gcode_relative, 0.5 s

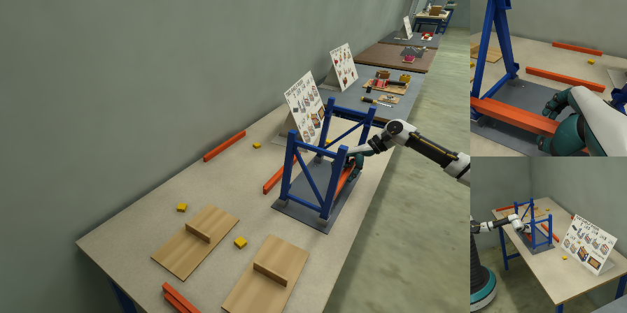R 527 -450 94, 0 51 -86, 100 -1 0, 31, tips 15 24 124, 23 70 126, 7 70 125, -10 42 59, -22 41 53. Base. Camera 404 388 679, 49 -67 -56, -81 -59 0

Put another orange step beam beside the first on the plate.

G91 G1 X7.6 Y11.6 Z78.4 A-0.9 B3.1 C-4.6 S41.1
M100 (thumb) -0.1 -3.9 0.0
M100 (index) -0.2 4.2 0.0
M100 (middle) 0.0 5.0 0.0
M100 (ring) 0.1 -0.7 5.1
M100 (little) 0.2 -1.1 4.0
